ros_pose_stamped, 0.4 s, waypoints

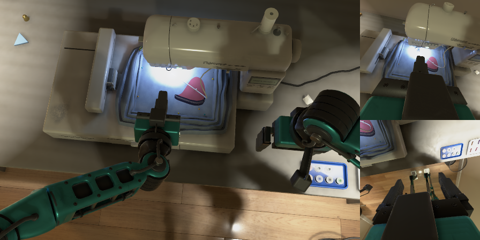R 505 -72 208, 0 0 -100, 0 -100 0, 94. L 614 196 132, 90 1 -45, 1 -100 0, 0. Camera 352 129 859, 28 3 -96, 9 -100 0
right_pose: {position: {x: 0.5054, y: -0.0716, z: 0.2085}, orientation: {x: 1.000, y: 0.000, z: 0.000, w: 0.000}}
right_gripper: {position: 0.0940}
left_pose: {position: {x: 0.6135, y: 0.1961, z: 0.1318}, orientation: {x: -0.850, y: -0.001, z: -0.527, w: 0.003}}
left_gripper: {position: 0.0000}

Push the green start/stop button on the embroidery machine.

right_pose: {position: {x: 0.5052, y: -0.0718, z: 0.2083}, orientation: {x: 1.000, y: 0.000, z: 0.000, w: 0.000}}
left_pose: {position: {x: 0.6204, y: 0.1871, z: 0.1311}, orientation: {x: -0.843, y: -0.003, z: -0.538, w: 0.002}}
left_gripper: {position: 0.0003}
